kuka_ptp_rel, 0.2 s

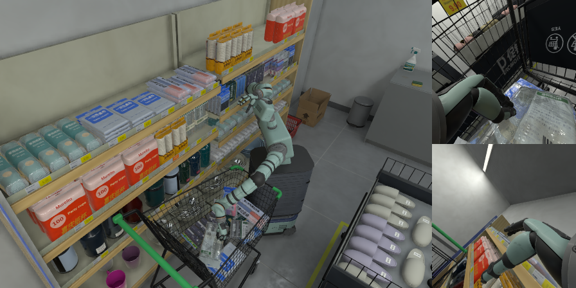R joints 170 22 -68 61 -131 77 -139, 393 242 1393, 63 44 -65, 53 37 76, 81, tips 13 -10 103, 18 89 104, 3 90 105. L joints 98 77 -123 67 99 -73 164, 555 625 702, 22 11 -97, 45 -89 0, 0, tips 13 -22 104, 17 -31 101, 4 -38 106. Torso joints 113. Camera 750 1643 2261, -11 -78 -62, -99 12 3

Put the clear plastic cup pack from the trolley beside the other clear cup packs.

R: PTP_REL {A1 -0.04, A2 -0.12, A3 -0.01, A4 -0.16, A5 0.01, A6 -0.07, A7 -0.05}
L: PTP_REL {A1 4.98, A2 2.90, A3 -1.91, A4 3.64, A5 0.73, A6 -2.92, A7 0.38}
L: GRIP(0.0)
L: SET_thumb({thumb_x -0.5, thumb_y 2.4, thumb_z 0.8})
L: SET_index({index_x 0.2, index_y -1.8, index_z 0.8})
